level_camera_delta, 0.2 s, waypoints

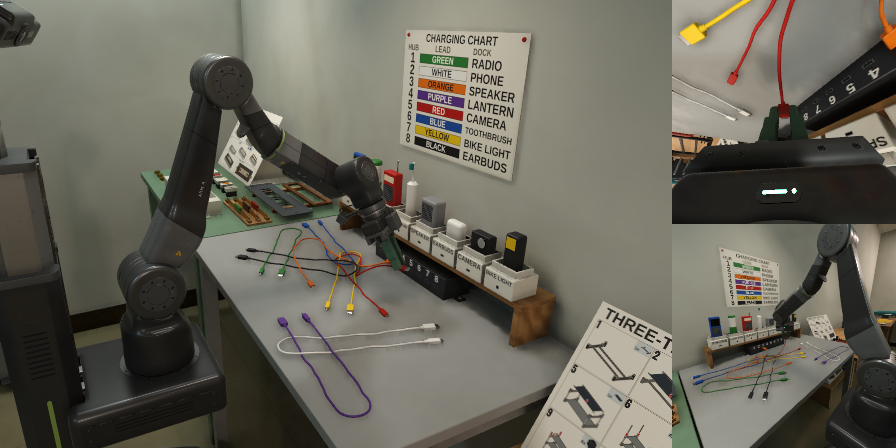R 151 521 1122, 44 88 -20, 39 1 92, 15. Base. Camera 610, 0 36 93, 100 -1 0

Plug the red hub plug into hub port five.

R496503519501469500485 B500500500
